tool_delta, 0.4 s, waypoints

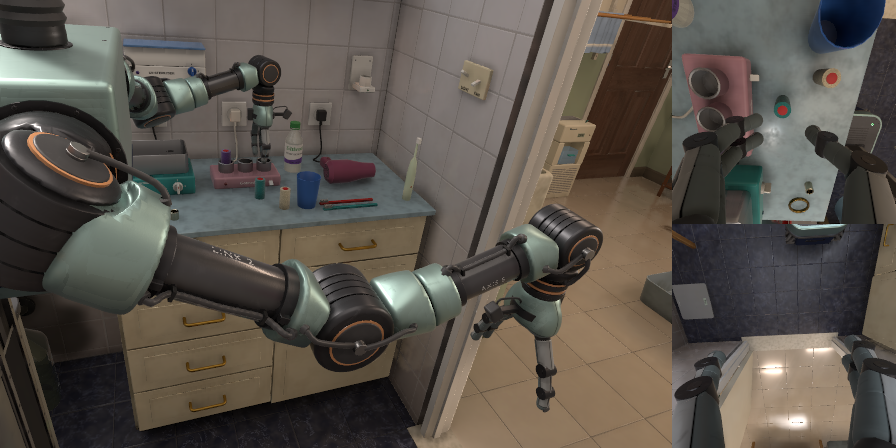R 334 518 522, 0 100 0, -35 0 94, 126, tips 0 -75 146, 12 74 147, -12 74 147. L -162 505 1258, 0 100 0, 35 0 -94, 46, tips 0 32 145, 12 -31 146, -12 -30 146. Camera 648, 5 49 87, 99 -11 0

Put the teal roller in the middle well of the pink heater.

R500500536500500500500 L499500537500500500500t500500500i500499500m500500500
